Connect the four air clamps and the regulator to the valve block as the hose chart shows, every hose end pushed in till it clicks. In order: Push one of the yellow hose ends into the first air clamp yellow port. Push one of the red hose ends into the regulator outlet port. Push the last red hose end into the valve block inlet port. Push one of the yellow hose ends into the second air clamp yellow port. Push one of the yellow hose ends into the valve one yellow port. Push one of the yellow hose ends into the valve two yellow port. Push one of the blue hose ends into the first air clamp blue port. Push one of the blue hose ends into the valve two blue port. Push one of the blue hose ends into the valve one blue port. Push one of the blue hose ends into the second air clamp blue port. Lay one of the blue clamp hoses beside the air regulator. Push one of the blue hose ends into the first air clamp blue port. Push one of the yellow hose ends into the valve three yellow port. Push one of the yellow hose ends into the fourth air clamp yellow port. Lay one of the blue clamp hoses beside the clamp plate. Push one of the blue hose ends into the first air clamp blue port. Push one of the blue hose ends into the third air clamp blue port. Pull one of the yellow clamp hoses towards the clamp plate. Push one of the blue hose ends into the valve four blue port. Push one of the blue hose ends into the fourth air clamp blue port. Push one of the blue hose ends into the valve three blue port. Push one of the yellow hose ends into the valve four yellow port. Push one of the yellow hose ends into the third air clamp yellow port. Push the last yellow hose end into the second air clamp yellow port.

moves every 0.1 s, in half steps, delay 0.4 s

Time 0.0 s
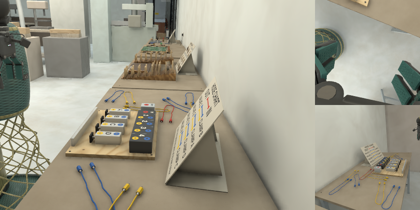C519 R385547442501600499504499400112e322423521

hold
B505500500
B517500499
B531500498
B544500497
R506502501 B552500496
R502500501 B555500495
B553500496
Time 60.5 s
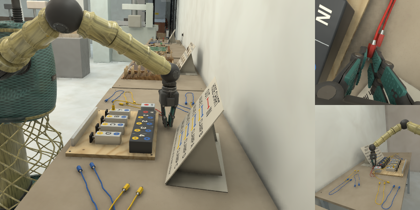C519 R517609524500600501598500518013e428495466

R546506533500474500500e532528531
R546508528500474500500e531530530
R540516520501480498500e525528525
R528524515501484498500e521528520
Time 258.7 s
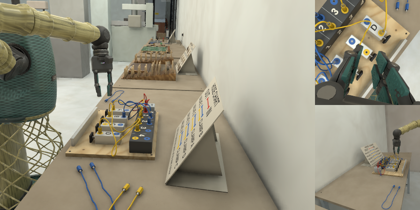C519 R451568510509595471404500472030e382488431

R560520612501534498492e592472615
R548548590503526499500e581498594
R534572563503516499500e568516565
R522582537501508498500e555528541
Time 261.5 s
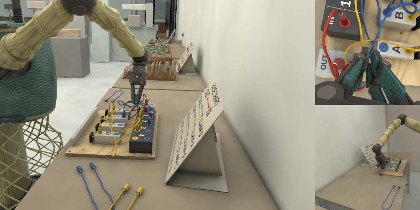C519 R477596556493590457401500516003e432482490

R497474493515500498500
R494456487526500495500e457498417
R491446485532500494500e447504399
R487442487525500497500e448498417
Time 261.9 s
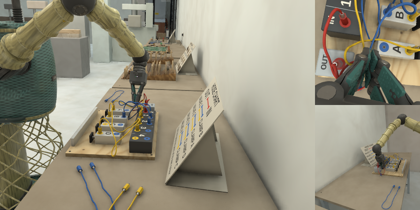C519 R477596556493590457401500516003e432482490

R483442494514500499500e457490448
R483454501507500500500
R487466502
R493482500
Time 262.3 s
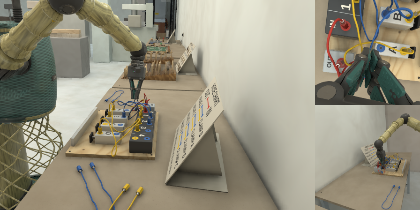C519 R476588554496596473401501516003e424481474

hold
hold
hold
hold
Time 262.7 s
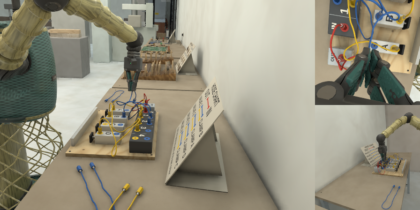C519 R472578553497598481401500516003e417479467

hold
hold
hold
hold
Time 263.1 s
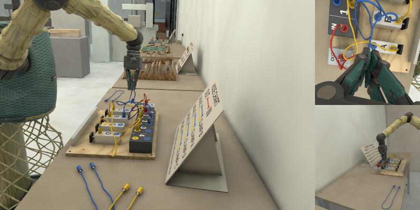C519 R472577553497598481401500516003e417478467

hold
R490500508500496500500
R480502518500492500500
R470502531500488500500e506496513
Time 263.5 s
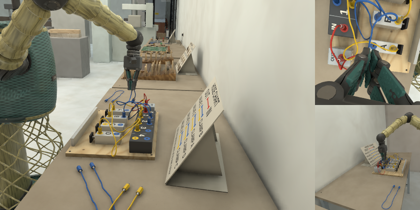C519 R472577553497598480401500516003e417478467

R463504538500484500500e508496517
R460510539500484500500e509494520
R461514537500486500500e512496519
R467522531500488500500e515502518
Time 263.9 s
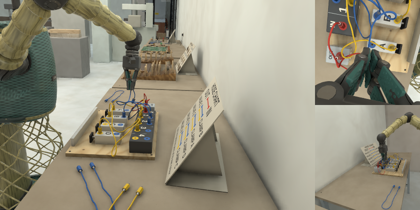C519 R470578554497598480401500513003e417478468

R474530527502488501500e516506517
R483538520502492501500e518512516
R488540512500494500500e519514514
R490540508500496500500e519514511
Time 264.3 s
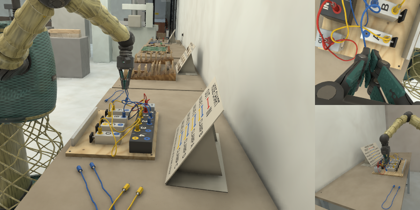C519 R461580563500598480400501501003e419476473

R493536507500496500500e517514510
R496534502
R498530496
R499522495
